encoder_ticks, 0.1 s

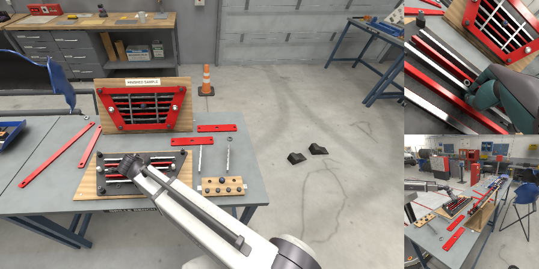R joints -48 81 92 -30 -57 60, 534 446 29, -1 4 -100, 100 1 -1, 0, tips 16 40 122, 17 59 122, 7 32 70, -8 29 64, -17 31 57. Torso joints 695. Base. Head -3 47. Camera 33 168 803, 68 -4 -73, -5 -100 0
1500,2966,92,1708,1401,2730,0,16,40,122,17,59,122,7,32,70,-8,29,64,-17,31,57,695,0,0,2048,2014,2581

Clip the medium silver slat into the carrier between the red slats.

1500,2962,93,1707,1405,2732,0,20,70,104,22,30,108,7,33,72,-8,30,64,-16,31,59,695,0,0,2048,2013,2581
